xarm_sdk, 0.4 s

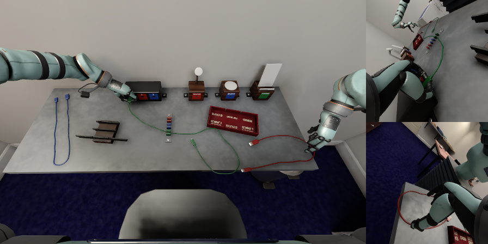R 345 -448 53, 0 0 -100, -86 51 0, 49, tips 13 -3 104, 13 81 105, 5 36 63. L 544 229 30, 7 -11 -99, 12 99 -10, 2, tips 17 -30 90, 16 -52 92, 5 -38 53. Base. Head 0 50. Camera 151 -1 514, 51 0 -86, 0 -100 0
right.set_servo_cartesian([345.4, -447.7, 52.5, -179.8, -0.1, -120.8])
right.set_gripper_position(512)
right.move_thumb(12.6, -2.5, 103.5)
right.move_index(12.9, 81.1, 104.6)
right.move_middle(5.2, 36.1, 62.6)
left.set_servo_cartesian([544.0, 228.7, 29.5, -174.4, 4.7, 173.4])
left.set_gripper_position(22)
left.move_thumb(16.6, -30.1, 89.8)
left.move_index(15.6, -51.9, 91.9)
left.move_middle(5.0, -37.6, 53.3)
base.move(0.0, 0.0, 0.0)
head.move(-0.1, 49.9)

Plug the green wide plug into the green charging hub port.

right.set_servo_cartesian([346.6, -447.7, 52.0, -179.8, -0.2, -120.8])
right.set_gripper_position(514)
right.move_thumb(13.3, -2.9, 104.2)
right.move_index(12.9, 81.0, 104.6)
right.move_middle(5.2, 36.1, 62.7)
left.set_servo_cartesian([553.7, 229.0, 29.3, -174.6, 4.7, 173.5])
left.set_gripper_position(0)
left.move_thumb(15.8, -49.7, 78.3)
left.move_index(20.5, -27.5, 70.5)
left.move_middle(5.0, -37.1, 53.9)
base.move(0.2, 0.0, 0.0)
